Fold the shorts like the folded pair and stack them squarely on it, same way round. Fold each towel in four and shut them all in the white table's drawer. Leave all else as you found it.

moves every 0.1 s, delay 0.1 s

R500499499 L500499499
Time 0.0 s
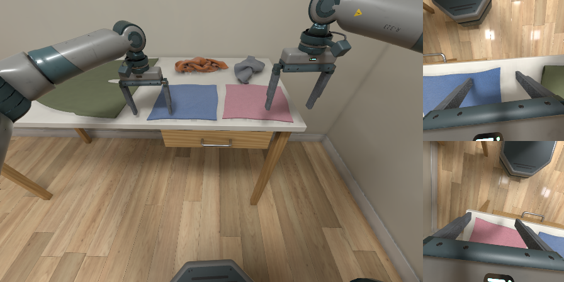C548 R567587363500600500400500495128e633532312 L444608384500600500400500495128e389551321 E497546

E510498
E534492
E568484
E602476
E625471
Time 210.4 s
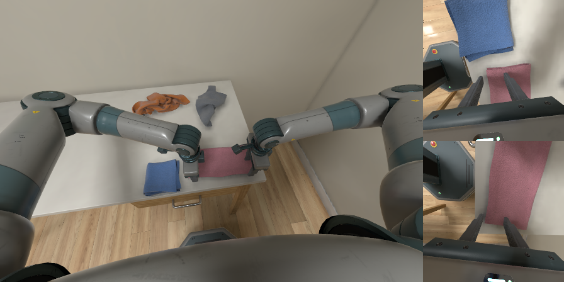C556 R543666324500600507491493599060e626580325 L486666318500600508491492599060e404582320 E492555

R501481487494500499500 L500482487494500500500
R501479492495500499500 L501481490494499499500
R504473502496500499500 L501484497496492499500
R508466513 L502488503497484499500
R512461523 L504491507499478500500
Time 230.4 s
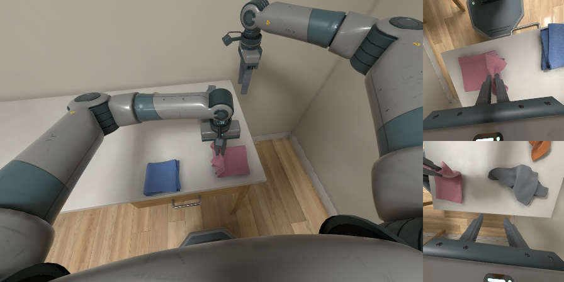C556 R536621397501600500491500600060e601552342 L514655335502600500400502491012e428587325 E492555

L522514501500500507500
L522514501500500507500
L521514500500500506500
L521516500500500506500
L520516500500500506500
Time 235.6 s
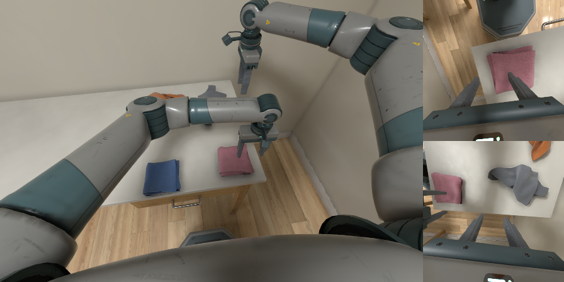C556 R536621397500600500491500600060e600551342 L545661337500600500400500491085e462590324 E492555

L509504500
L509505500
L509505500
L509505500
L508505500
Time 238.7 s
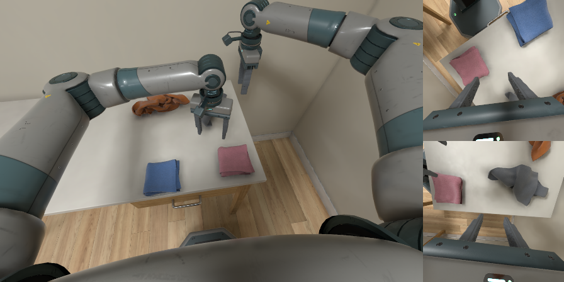C556 R536621397500600500491500600060e601552341 L499635347501600501404501526085e415573325 E492555

L444485518500508500500
L445485519500508500500
L445485521500508500500
L446486522500508501500e465485486
L447487524500508501500
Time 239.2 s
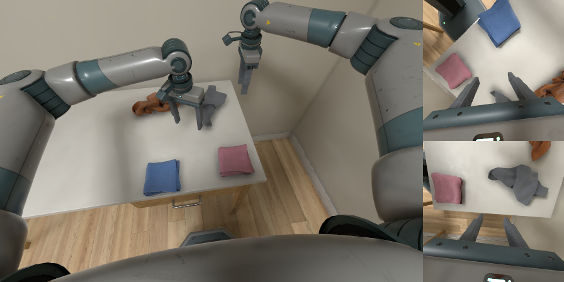C556 R536621397500600500491500600060e601552341 L477629355501600500407501537085e397568319 E492555

L448487525500509500500
L448488526500509500500
L448489527500508500500
L448489528500508501500
L449490530500508501500
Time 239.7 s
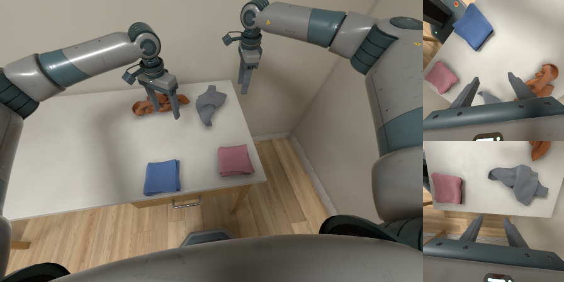C556 R536621397501600500491500600060e601551341 L455625366501600500413501548085e387564314 E492555

L450490531501508500500
L451491532501509500500
L453492530501508500500
L466494521
L482497511
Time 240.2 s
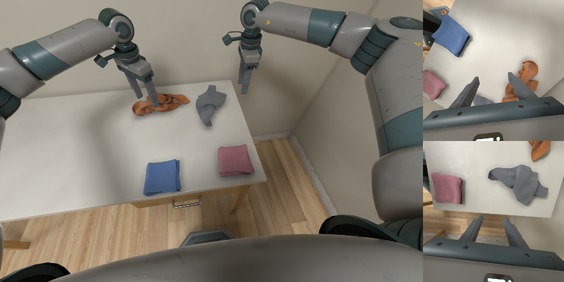C556 R536621397501600500491500600060e601551341 L435621379501600500419501559085e382561311 E492555

L495498503501501501500
hold
hold
hold
L500499499500500500500
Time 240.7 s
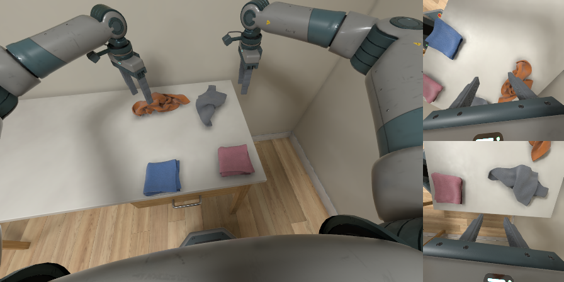C556 R536621397501600500491500600060e601551341 L432621381500600500420500560085e382561311 E492555

hold
B504503500
B512507500
B522513501
B531518502
B538522502
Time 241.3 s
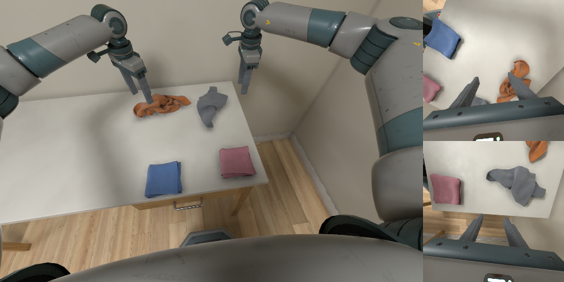C556 R536621398500600501491499600060e598552345 L432620382500600500420500560085e380561315 E492555

B543525501
B547528502
B549530502
B549529502
B547528502
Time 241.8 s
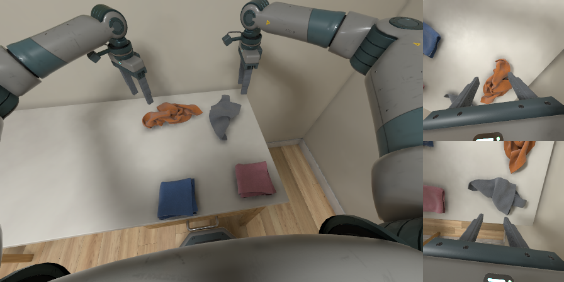C556 R536621397500600500491500600060e599551344 L432621381500600500420500560085e381561314 E492555

B544526502
B540524502
B533520501
B525515501
B516510501
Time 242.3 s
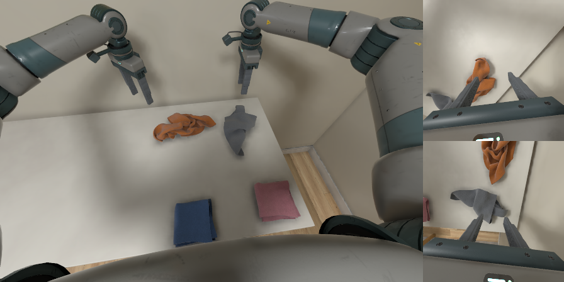C557 R537621397501600500491500600060e601551341 L433621380501600500420501560085e382561311 E492555

B508505501
hold
hold
L501499499
hold
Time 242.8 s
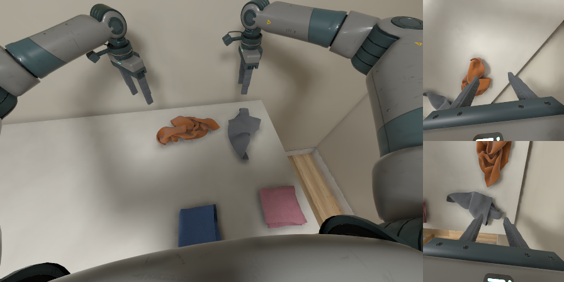C556 R536621397501600500491500600060e601551342 L432621381501600500420500560085e382561311 E492555

hold
hold
hold
hold
R492505495500492500480
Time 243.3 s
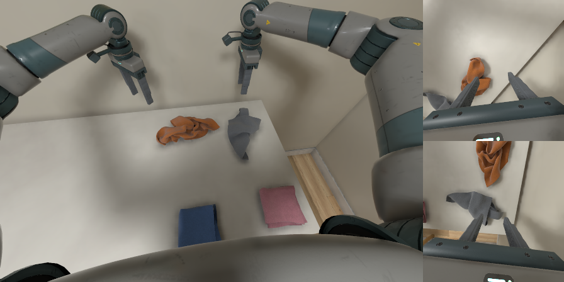C556 R536621397501600500491500600060e601551341 L432621381501600500420500560085e382561311 E492555

R484512492500484500500
R477518489500477500500
R475520488500475500500
R476520488500475500500
R476521488500475500500
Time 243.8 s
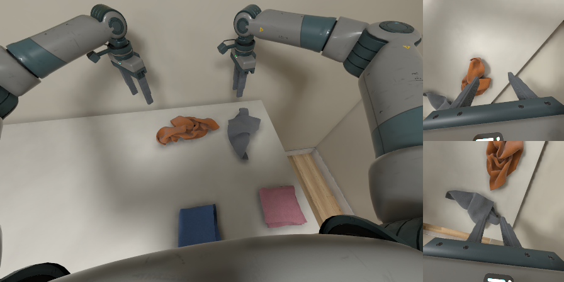C556 R529627394501600500467500594040e597555343 L432621381501600500420500560085e382561311 E492555

R478522489500475500500
R478524489500475500500
R479524490500475500500
R480525490500475501500
R480525490500475501500
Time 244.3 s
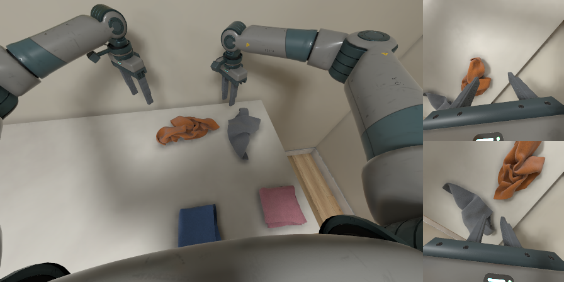C556 R520637390501600500436500577040e591561345 L432621381501600500420500560085e382561311 E492555

R482525491500475500500
R482527491500475500500
R482527492500475500500
R483527492500475500500
R484528492500475501500
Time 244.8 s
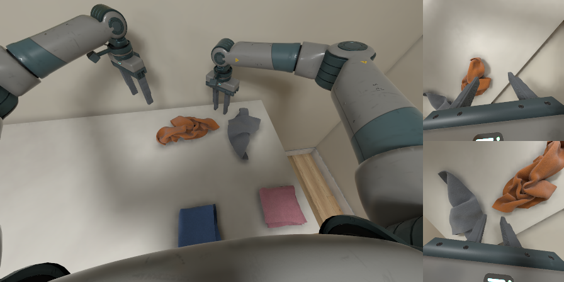C556 R513648387500600500413500549040e585567346 L432621381501600500420500560085e383561311 E492555

R485528493500475501500
R487529493500476500500
R490530495500480500500
R494531497501486500500
R498533498500492500500
